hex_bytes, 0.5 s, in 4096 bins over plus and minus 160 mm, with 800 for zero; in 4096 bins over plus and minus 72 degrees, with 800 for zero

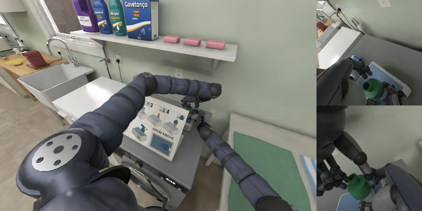R 204 542 522, -56 45 70, 78 0 63, 33, tips 16 20 125, 24 68 125, 6 68 125, -10 42 56, -22 42 51. L 199 496 527, 1 100 0, 64 -1 -77, 57, tips 15 -10 124, 24 -83 125, 6 -83 125, -10 -41 66, -21 -39 60. Base. Head 42 42. Camera 648, 0 67 74, 100 0 0

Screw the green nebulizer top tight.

800800800800800800D018008008008008008008008008008008008008008008007FA808833805803530667800800800800800800800800800800800800800800800800800800800800
